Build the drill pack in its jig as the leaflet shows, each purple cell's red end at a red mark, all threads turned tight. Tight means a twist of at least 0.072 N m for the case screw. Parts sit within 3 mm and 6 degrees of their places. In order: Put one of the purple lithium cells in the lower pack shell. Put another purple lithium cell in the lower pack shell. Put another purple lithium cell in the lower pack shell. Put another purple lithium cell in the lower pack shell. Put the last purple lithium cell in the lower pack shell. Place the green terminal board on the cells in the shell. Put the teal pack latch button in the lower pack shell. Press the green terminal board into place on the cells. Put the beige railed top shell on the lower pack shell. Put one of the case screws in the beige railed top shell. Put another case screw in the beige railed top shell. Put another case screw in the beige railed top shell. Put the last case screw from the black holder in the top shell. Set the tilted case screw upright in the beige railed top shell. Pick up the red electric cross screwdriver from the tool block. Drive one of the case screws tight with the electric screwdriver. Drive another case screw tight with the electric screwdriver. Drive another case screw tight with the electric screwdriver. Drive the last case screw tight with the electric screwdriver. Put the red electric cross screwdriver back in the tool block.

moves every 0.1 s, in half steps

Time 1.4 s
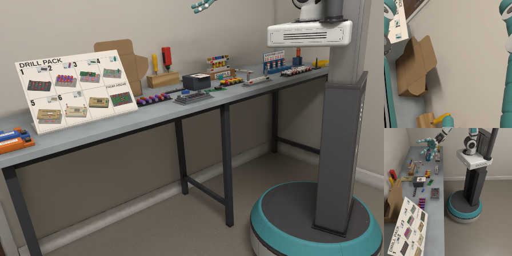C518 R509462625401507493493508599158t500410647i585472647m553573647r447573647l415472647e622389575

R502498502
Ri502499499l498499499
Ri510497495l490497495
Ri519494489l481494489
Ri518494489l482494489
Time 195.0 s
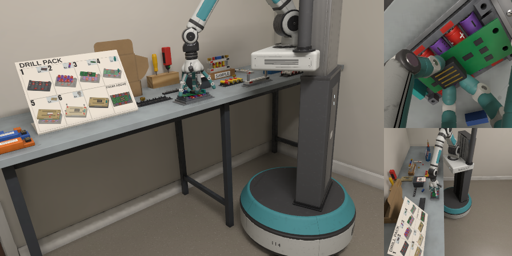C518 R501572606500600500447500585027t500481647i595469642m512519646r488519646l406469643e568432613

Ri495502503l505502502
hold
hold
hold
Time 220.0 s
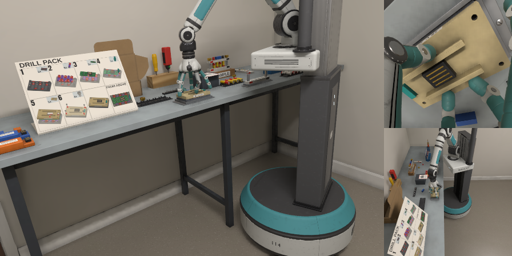C518 R498571604501600500442501582054t500464647i589471645m521528646r480528646l411471645e567433612

R502478500t500493500i509497495m505506500r495506500l491497495
R502470502t500490500i513496492m506508500r494508500l487496492
R502466502t500490500i513496492m506509500r494509500l484495490
R502468500i515495490l487496491
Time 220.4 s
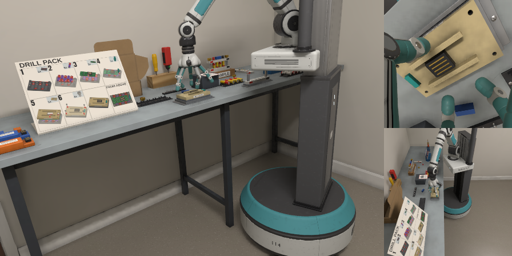C518 R498564604501600500442501582075t500454647i601467638m527536646r474536646l397467637e570431613

R502478500r497504500l489496491
Rl493498494
Ri504499496
Rl497499498
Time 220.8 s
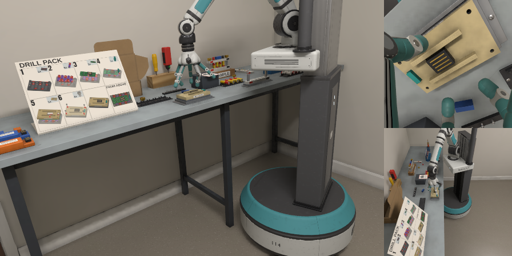C518 R498563604501600500442501582080t500452647i611464631m528539646r472539646l388464630e571430613

Ri502499498
Rt500494502m503505502r496505502
Rt500480504m511516504r488516504
Rt500467502m518525502r482525502
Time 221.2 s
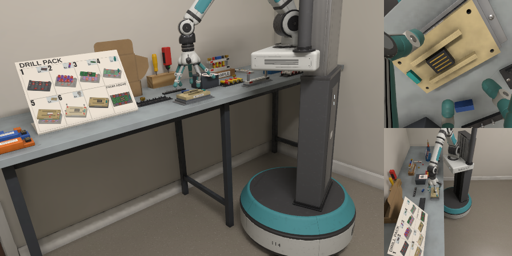C518 R498563604501600500442501582102t500440650i613463629m534548650r465548650l389464631e571430613

Rt500467499m519526499r482526499l498499498
Rt500476496m515521496r485521496
Rm509512497r491512497
Rt500495498l499500499
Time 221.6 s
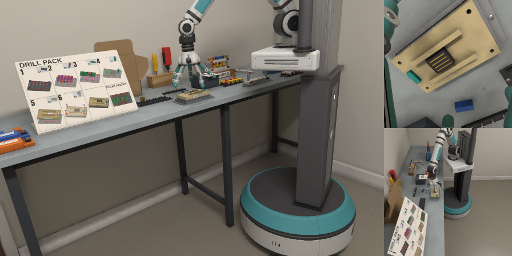C518 R498563604501600500442501582158t500411647i613463629m552572647r448572647l387463629e571430613

hold
hold
R502488500t500505500m499499500r501499500
R499478506500502502500t500510500m497496500r503496500
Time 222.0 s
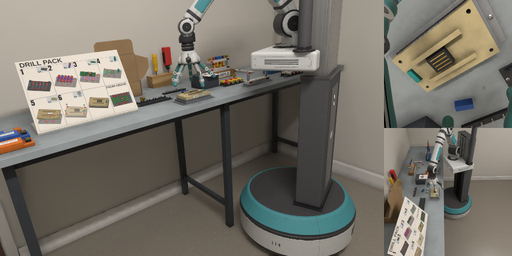C518 R498561604501600500442501582158t500413647i613463629m552572647r448572647l387463629e572430613

R481478533500506512500t500512500m495493500r505493500
R461484561500510522500t500510500m494492500r506492500
R455492574499512531500t500507500m494491500r506491500
R455496574499510535500t500506500m494491500r506491500
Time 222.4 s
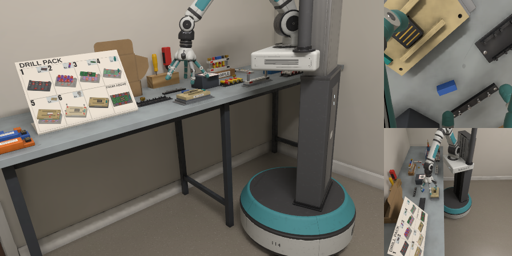C518 R489559617483599499449492586136t500425647i613463629m545562647r455562647l387463629e574428618

R453498574502508526500m494491500r506491500
R450500577505508515500t500504500m493491500r507491500
R446506578503508506500t500505500m493491500r507491500
R449516575501506496500t500507500m493491500r507491500
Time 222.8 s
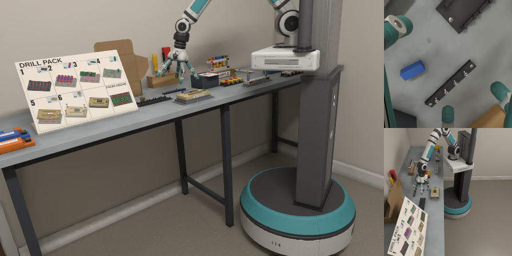C518 R476560634474597502455486588115t500431647i613463629m537552647r462552647l387463629e570431623

R454534566501504482500t500508500m493491500r507491500
R459550559497504470500t500508500m493491500r507491500
R460560555497504468500t500508500m493491500r507491500
R464558552496504472500t500508500m493490500r507490500
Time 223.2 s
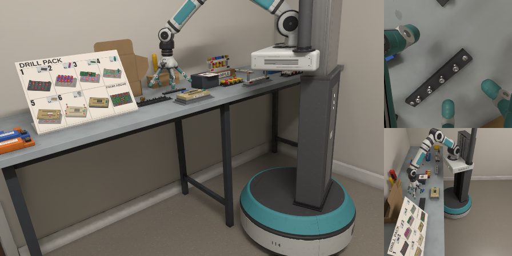C518 R466572646496600501456498590091t500441647i613463629m530541647r470541647l387463629e553447630

R481540531497502484500t500508500m493490496r507490496
R496518511t500509499m493490491r507490491
Rt500510500m493490488r507490488
R504498497t500511498m494491489r506492489
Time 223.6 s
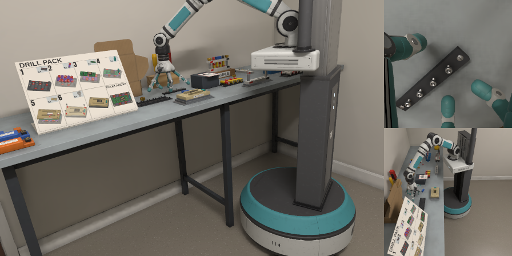C518 R465576649500600500456500590063t500452647i613463629m521529637r479529637l387463629e547455633

Rt500511494m494492493r506492493
Rt500511490m494492497r506492497
Rt500511488m494492499r506491499
Rt500511492m494491500r507491500
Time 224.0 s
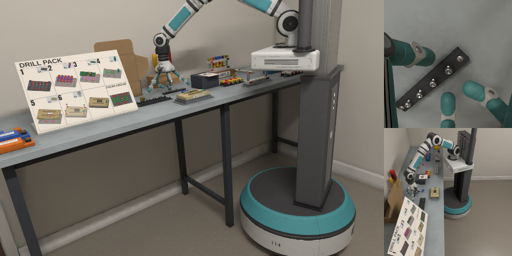C518 R465576649500600500456500590039t500466635i613463629m514519633r486519633l387463629e547455633

Rt500510496m497496500r503496500
Rt500508499m497496500r503496500
Rt500506499
Rt500505500m498498500
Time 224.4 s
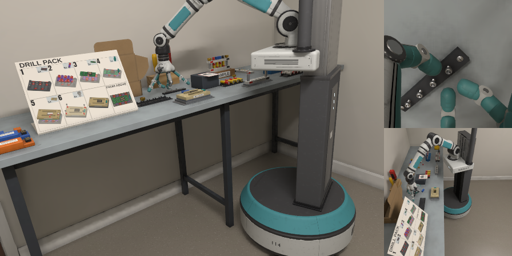C518 R465576649500600500456500590025t500476633i613463629m511515633r489515633l387463629e547455633

Rt500506500
Rt500505500
Rt500501499m500499499r501499499
Rt500503498i498501502m498497498r502497498l502501502
Rt500502500i501500500m500499500r500499500l501500500
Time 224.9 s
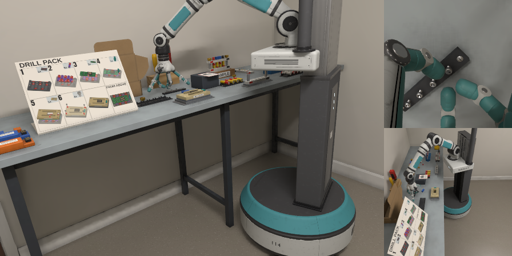C518 R465576649500600500456500590019t500480632i612463629m510513632r490514632l387463629e547455633

Rl500499500
Ri501500499m501501501r499501501l499499499
Rl499500499
R504498499
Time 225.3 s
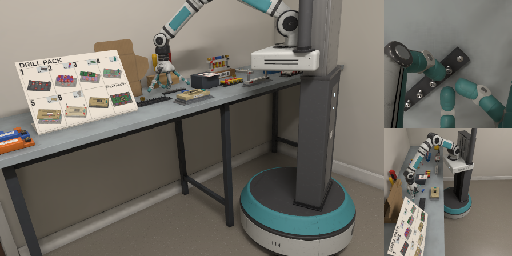C518 R465576649500600500456500590018t500483633i611464630m510513633r490513633l387463629e547455633

Ri502499498
hold
hold
Ri501500499
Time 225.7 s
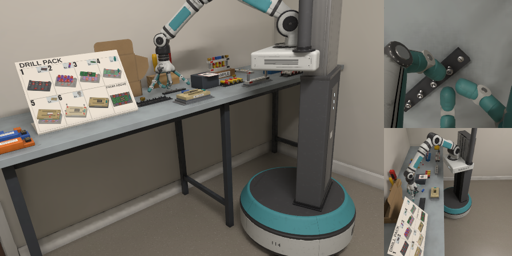C518 R465576649500600500456500590018t500483633i613463629m510513633r490513633l387464629e547454633

hold
hold
R502508500
R502520500i502499498
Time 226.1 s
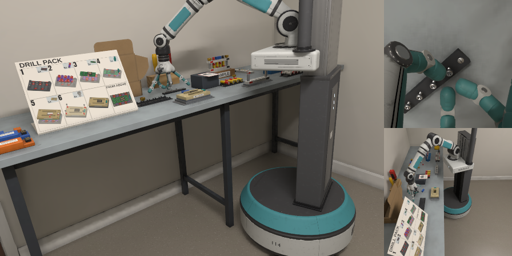C518 R465578649500600500456500590018t500483633i611464631m510513633r490513633l387464629e546455633

R502520500
R502512502
Ri501500499
hold
hold
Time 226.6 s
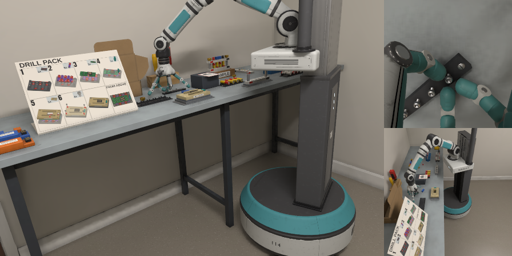C518 R465580649500600500456500590018t500483633i613464629m510513633r490513633l387464629e545457633

Rt500504500m498497500r502497500
R504498499t500505500m497496500r503496500
Rt500505500m497496500r503496500
Rt500505500m497496500r503496500
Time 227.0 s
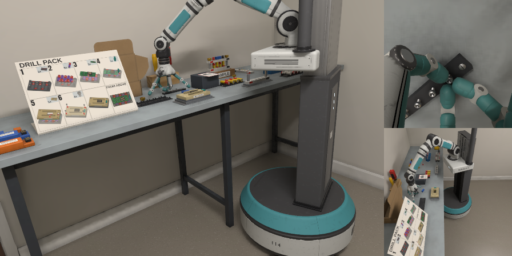C518 R465580649500600500456500590009t500488633i613464629m507510633r492510633l387464629e545457633

Rt500505500m497496500r503496500
Rt500505500m497496500r504496500
R502498500t500500499m499499499r504495500
Rt500502498i499500501m498498497r502498497l501500501
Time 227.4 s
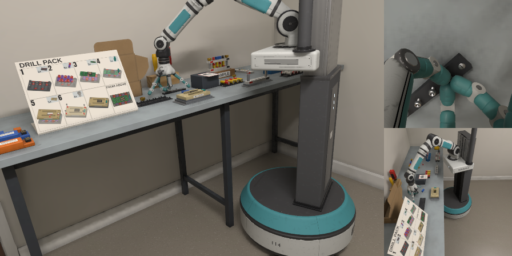C518 R465580649500600500456500590003t500490633i613464629m507508634r494507634l387464629e545457633

Rt500503496i495501504m496497495r503497495l504501503
Ri494502505m497498497r501499496l506502505
Rt500504497i494502505l506502505
Ri494502505l506502504
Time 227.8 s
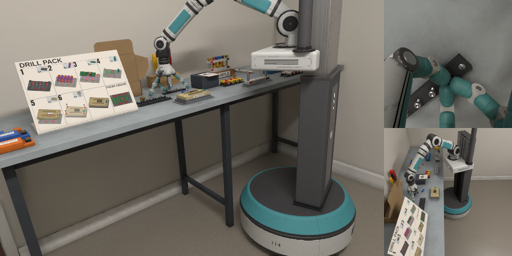C518 R465580649500600500456500590004t500490632i607465634m506508632r493507632l393465633e545457633

Ri494502505r503498498l506502504
Ri494502505l505502504
Rt500503498i494502504
R502496500l502501502
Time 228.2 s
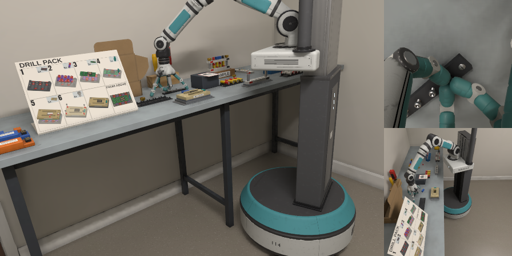C518 R465580649500600500456500590004t500490633i600467639m506508632r493507633l398467637e545457633

R502492500t500504498i498501501l504501503
R502486500i497501502l505501503
R504482499i496501502l505501503
R504480501m497497498l505502503
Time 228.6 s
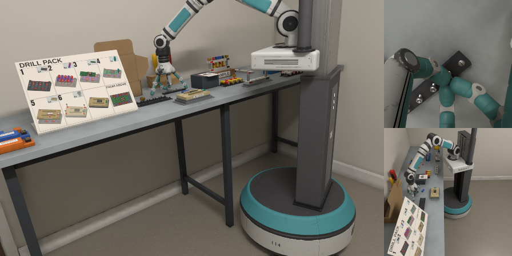C518 R465578649500600500456500590003t500491633i596469642m506508632r493507633l403468640e546455633

R502480502l504502503
R502480500i498501501
R502478500
R516470489501494508500
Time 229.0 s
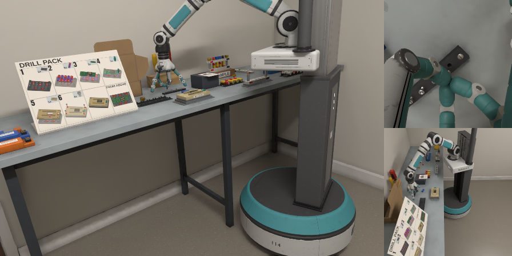C518 R465573648499600500456499590003t500491633i594470643m506508633r493507633l406470643e548453633

R542458469505482517500
R558452456506472527500
R560456456510468537500
R562466456512464539500
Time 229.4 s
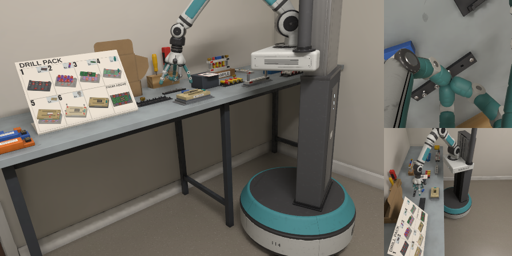C518 R476564639475597504440482578003t500491633i594470643m506508633r493507633l406470643e563436627

R569474448515458532500
R576482441516450522500
R581490434518444509500
R581498434517444495500
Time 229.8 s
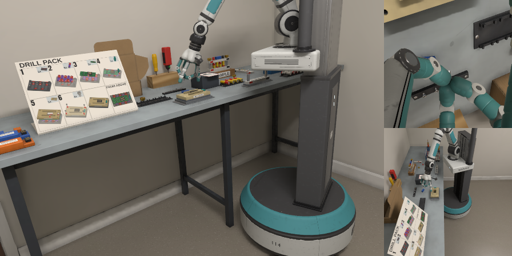C518 R493561626461592503418464546003t500491633i594470643m506508633r493507633l406470643e580425622

R579502437513444482500
R572506442510448472500
R561510450508456462500
R557516450505460459500
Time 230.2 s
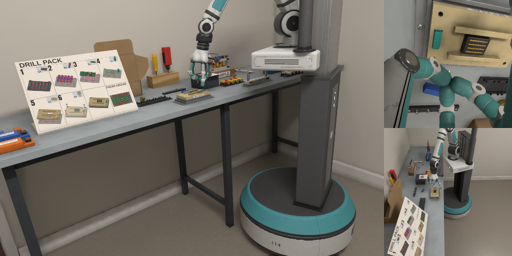C518 R508563614482598500402482509003t500491633i594470643m506508633r493507633l406470643e585423618

R560520446504460461500t500502498m496497496
R553518455503466471500
R529514477502484486500
R510508496
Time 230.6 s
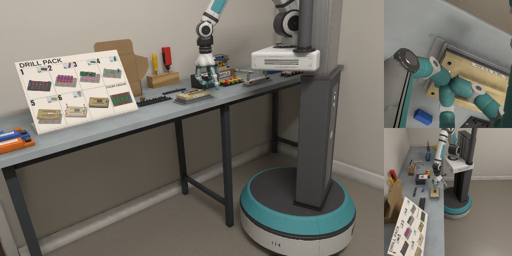C518 R518567606500600501401500490003t500491633i594470643m506507632r493507633l406470643e581424614

R502502502498500498500m498498498
hold
hold
R502506500
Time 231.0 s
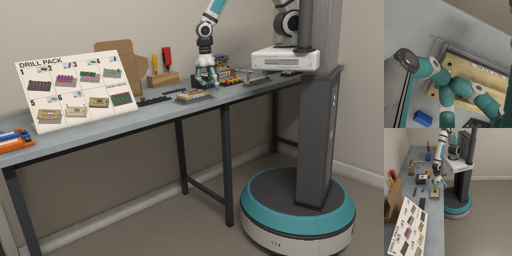C518 R518567606500600500401500490003t500491633i594470643m507507632r493507633l406470643e581425614

R502514500
R502516500
R502514500
R502510500
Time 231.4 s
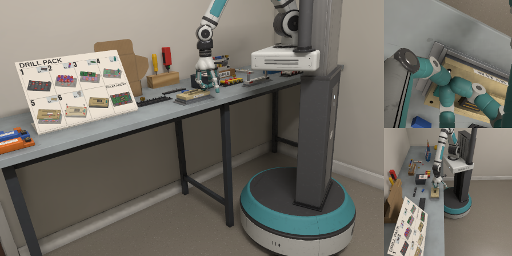C518 R518571606500600500401500490003t500491633i594470643m507507632r493507633l406470643e578426614

R500504500
R502502500
R502502502
R502502502
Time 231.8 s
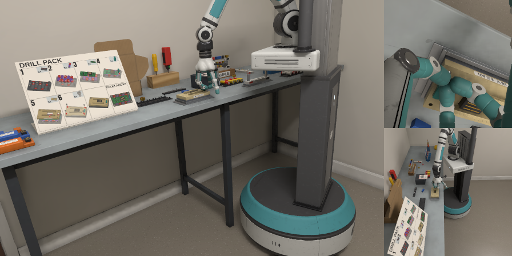C518 R517572606500600500401500490003t500491633i594470643m507507632r493507633l406470643e577427614

hold
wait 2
R502500500
R502504500
R502504500
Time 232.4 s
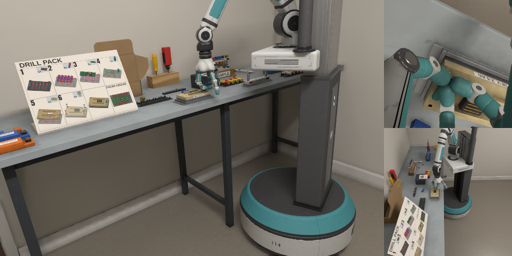C518 R517573606500600500401500490003t500491633i594470643m507507632r493507633l406470643e576427614

R502504502
hold
hold
R502498500
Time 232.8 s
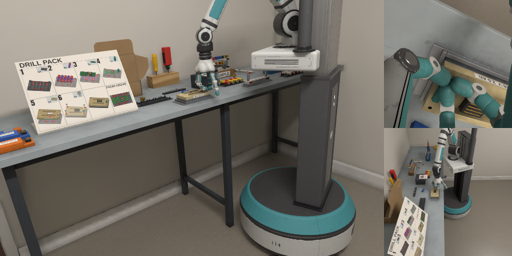C518 R517574606500600500401500490003t500491633i594470643m507508632r493507633l406470643e576427614

hold
Rt500502499r502498498
Rt500501499m499499499r501499499
R502496502t500499500m500501500r500501500
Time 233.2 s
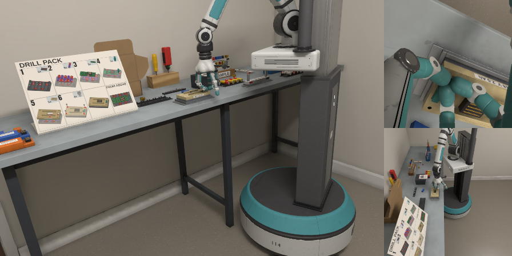C518 R517574606500600500401500490004t500491633i594470643m507507632r493507633l406470643e576427614

Rm501501500r500501500
R502496500t500498500r499502500
R502492500t500496500i509497495m502504500r498504500l491497495
R502486500t500493500i514495491m503506500r497506500l487496491
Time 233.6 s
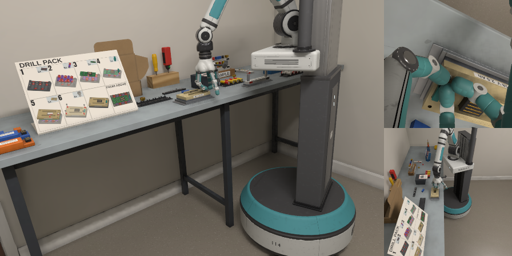C518 R517573606500600500401500490007t500489633i595469642m508509632r492509633l405469642e576427614

R504470501i514495490m502505500l486495489
R504458501i510497492l491497492
R502468502i507498494l491497492
hold
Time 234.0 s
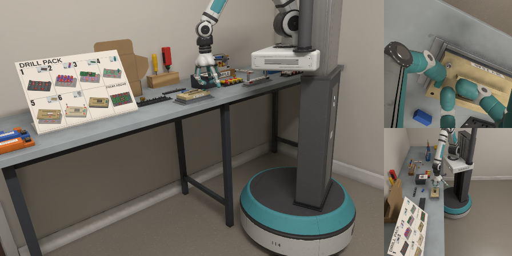C518 R518566606500600500401500490018t500483633i609465632m510514632r490514633l394466635e582424614

Ri503499497
Rl496498496
R502496500l496499496
R502488500l496499496
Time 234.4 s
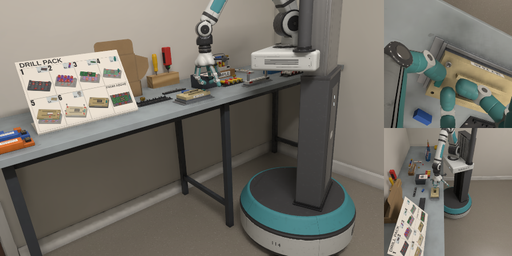C518 R517566606500600500401500490018t500483633i612464630m510514633r490514633l390464632e582424614

R499474504500502502500
R483450523500516510500
R466432542499532518500l496498496
R460428551497538529500
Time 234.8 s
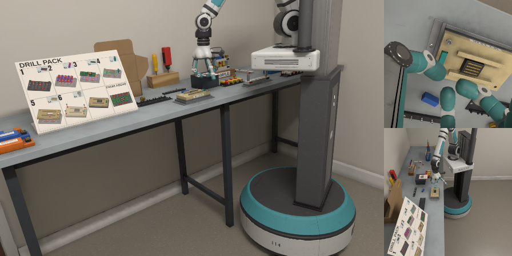C518 R513556611493600500400493502018t500483633i612464629m510514633r490514633l389464631e589421617

R456434552494542537500
R452446556492548540500l499500499
R443460564491552534500
R437478571489554520500
